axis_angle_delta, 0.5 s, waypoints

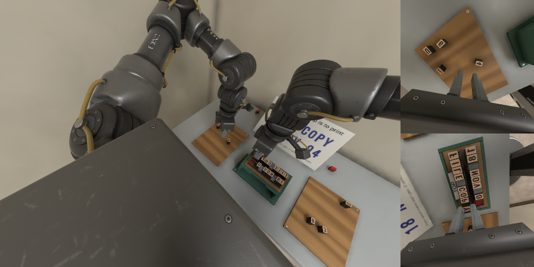R 410 93 115, -1 -1 -100, -100 -8 1, 17. L 413 268 65, 0 0 -100, -67 -74 0, 21. Base. Camera 98 57 550, 38 45 -81, 77 -64 0

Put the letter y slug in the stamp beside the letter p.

right position: 0.1 -0.4 -1.1; rotation: 0.39 -0.88 -0.27 0.1; gripper: 0.0
left position: 0.0 0.0 0.0
